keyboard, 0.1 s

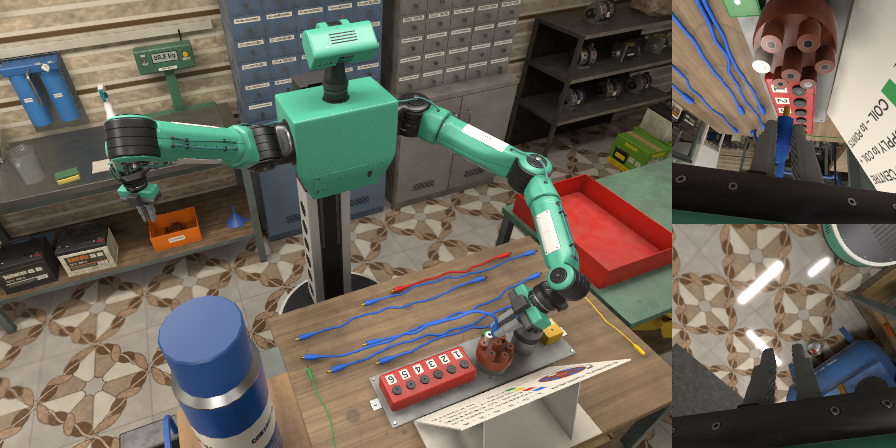R -628 888 1093, 0 100 0, 99 0 -15, 17. L 383 956 687, -65 76 -6, 10 0 -100, 15. Base. Camera 1128, -2 65 76, 100 3 0

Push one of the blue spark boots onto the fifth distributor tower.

L> a1 f9 s5 x15
